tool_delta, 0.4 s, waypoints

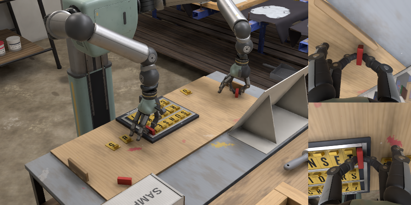R -46 939 1371, -3 100 -5, -74 -6 -67, 7, tips 0 -11 143, 23 82 144, 0 13 145, -23 80 145. L 367 950 1685, -6 100 2, 97 6 -25, 8, tips 0 14 144, 23 -80 144, 0 -11 146, -23 -80 144. Base. Camera 987, -2 51 86, 100 3 0

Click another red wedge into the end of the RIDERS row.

R500501499500499500493t500517492i500500500m500469484r500500500 L499501500500500500492t500480490i500503501m500530483r500502501 B500500500
